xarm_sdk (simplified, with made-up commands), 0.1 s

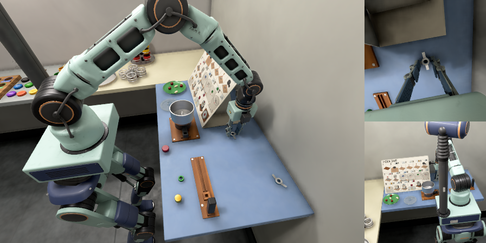R 598 88 828, -1 12 -99, 100 10 0, 34. Base. Camera 320 -415 1435, 6 71 -70, 99 -14 -5
arm.set_servo_cartesian([598.3, 87.8, 828.1, 179.8, -7.2, 95.7])
arm.set_gripper_position(210)
base.move(0.0, 0.0, 0.0)

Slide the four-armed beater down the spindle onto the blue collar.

arm.set_servo_cartesian([599.3, 87.9, 826.1, 179.8, -7.2, 95.7])
arm.set_gripper_position(118)
base.move(-0.1, 0.0, 0.0)
